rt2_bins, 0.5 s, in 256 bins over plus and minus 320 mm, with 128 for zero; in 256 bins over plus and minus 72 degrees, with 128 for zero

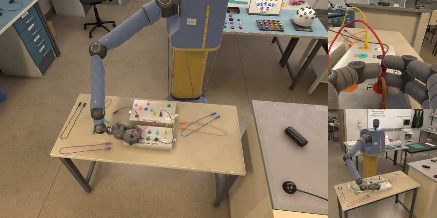R 826 -391 72, 10 98 -14, 99 -10 2, 1, tips 0 -13 160, 15 10 160, -15 12 161. Base. Camera 1591 -227 1249, -64 -1 -77, -1 100 0

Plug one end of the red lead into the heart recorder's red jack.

0 128 127 124 128 128 128 255 128 128 128 128 128 128 128 127 128 128 128 128
